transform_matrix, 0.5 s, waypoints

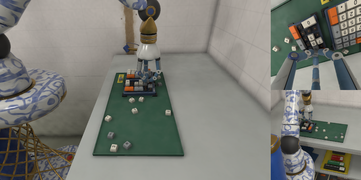R 580 76 62, -1 -1 -100, 78 63 -1, 14, tips 0 -14 146, 13 8 147, -13 8 147. Base. Camera 554 -497 372, -4 84 -54, 100 3 -3
matrix: -0.627 0.779 -0.010 0.580 0.779 0.627 -0.009 0.076 -0.001 -0.013 -1.000 0.062; gripper: 0.014; thumb: 0.000 -0.014 0.146; index: 0.013 0.008 0.147; middle: -0.013 0.008 0.147
base: 0.000 0.000 0.000

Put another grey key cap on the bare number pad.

matrix: -0.954 0.300 -0.010 0.571 0.300 0.954 -0.008 0.098 0.007 -0.010 -1.000 0.061; gripper: 0.000; thumb: 0.000 -0.011 0.145; index: 0.010 0.006 0.145; middle: -0.010 0.006 0.145
